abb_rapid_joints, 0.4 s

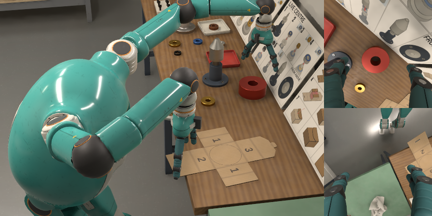R joints 135 79 -81 114 122 -98 -24, 394 -194 267, 0 0 -100, 0 100 0, 126, tips 0 -75 146, 12 74 147, -12 74 147. L joints 100 91 -79 60 -77 92 -38, 511 583 137, 1 0 -100, 87 -50 0, 126, tips 0 75 145, 12 -74 147, -12 -74 147. Torso joints 429. Base. Camera 659 -1282 1206, -23 79 -57, 96 27 -2
T_ROB_R: MoveAbsJ [134.9,78.9,-81.0,114.1,122.4,-98.0,-23.6], vmax, fine, tool0;
T_ROB_R: g_MoveTo 126.1;
T_ROB_R: Set_thumb [0.0,-74.9,145.6];
T_ROB_R: Set_index [11.5,73.6,146.7];
T_ROB_R: Set_middle [-11.5,73.6,146.7];
T_ROB_L: MoveAbsJ [100.3,90.5,-79.3,59.7,-77.3,92.2,-37.6], vmax, fine, tool0;
T_ROB_L: g_MoveTo 126.1;
T_ROB_L: Set_thumb [0.0,75.1,145.4];
T_ROB_L: Set_index [11.5,-74.0,146.6];
T_ROB_L: Set_middle [-11.5,-74.0,146.6];
Set_torso [428.5];
Set_base [0.0,0.0,0.0];

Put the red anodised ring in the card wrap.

T_ROB_L: MoveAbsJ [93.7,93.7,-79.9,69.7,-75.5,84.0,-32.8], vmax, fine, tool0;
T_ROB_L: g_MoveTo 124.4;
T_ROB_L: Set_thumb [0.0,70.6,146.4];
T_ROB_L: Set_index [11.5,-70.0,147.6];
T_ROB_L: Set_middle [-11.5,-70.0,147.6];
Set_base [-0.1,0.0,0.0];
